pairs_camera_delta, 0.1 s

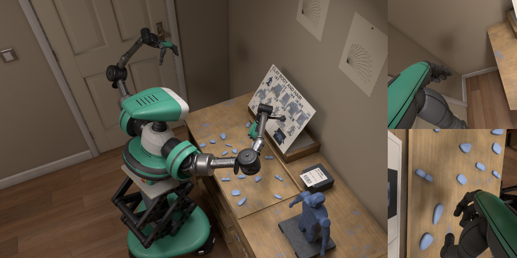R 347 33 1971, 1 14 99, -25 96 -14, 20, tips 16 23 106, 17 71 107, 6 44 74, -10 40 66, -21 39 60. L -140 -395 2008, 9 67 74, -74 54 -40, 96, tips 15 12 123, 21 -106 124, 4 -106 125, -13 -107 122, -28 -104 102. Base. Camera 1633, -9 -67 -74

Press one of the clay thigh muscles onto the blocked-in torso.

R: position x=-1 y=+9 z=+12 rotation rx=-0.5 ry=+5.4 rz=+15.4 thumb thumb_x=+0 thumb_y=+0 thumb_z=+0 index index_x=+0 index_y=+0 index_z=+0 middle middle_x=+0 middle_y=+0 middle_z=+0 ring ring_x=+0 ring_y=+0 ring_z=+0 little little_x=+0 little_y=+0 little_z=+0 | L: position x=+0 y=+0 z=+0
